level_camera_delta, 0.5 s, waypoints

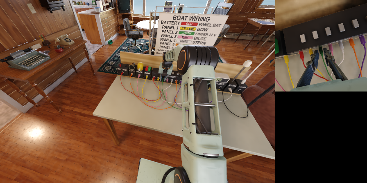R 225 568 714, 10 93 36, 97 0 -25, 22. Base. Camera 638, 0 72 70, 100 0 0

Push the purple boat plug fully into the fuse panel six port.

R512469485500500500500 B500500500
